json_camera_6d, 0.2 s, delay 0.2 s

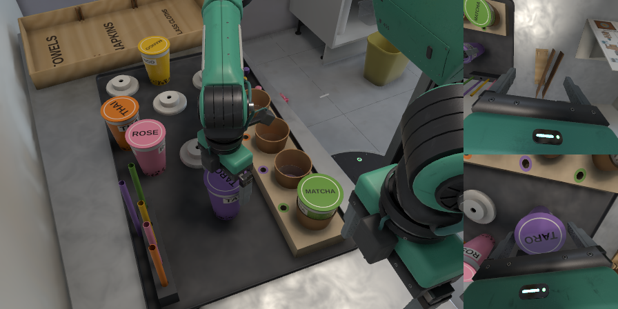R -13 55 809, 0 64 77, 65 58 -49, 106. L 164 129 439, 1 64 77, 35 72 -61, 99. Camera 1516, -1 -65 -76
{"right": {"position": [-0.013, 0.055, 0.809], "rotation": [0.762, -0.498, 0.414, 0.647, 0.582, -0.492], "gripper": 0.106}, "left": {"position": [0.164, 0.129, 0.439], "rotation": [0.938, -0.269, 0.217, 0.346, 0.717, -0.606], "gripper": 0.099}}

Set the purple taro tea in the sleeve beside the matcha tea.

{"right": {"position": [-0.014, 0.055, 0.809], "rotation": [0.762, -0.496, 0.416, 0.647, 0.578, -0.497], "gripper": 0.085}, "left": {"position": [0.164, 0.130, 0.439], "rotation": [0.938, -0.270, 0.217, 0.346, 0.716, -0.606], "gripper": 0.099}}
